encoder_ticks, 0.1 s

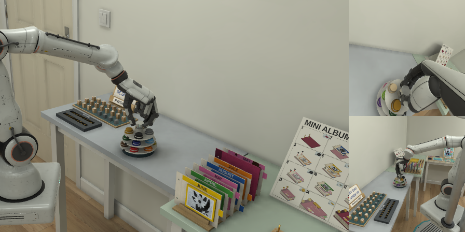R joints -30 -15 124 -44 52 40, 493 182 927, 0 0 -100, 99 -12 0, 27, tips 21 43 176, 34 90 178, 8 92 178, -14 60 80, -31 60 72. Torso joints 341. Base. Camera 333 -1245 1595, 19 90 -40, 98 -17 8
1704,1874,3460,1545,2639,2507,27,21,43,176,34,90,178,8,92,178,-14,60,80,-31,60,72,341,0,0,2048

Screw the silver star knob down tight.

1645,1925,3413,1408,2804,2713,12,22,56,173,33,83,176,8,83,175,-14,62,79,-31,60,72,341,0,0,2048
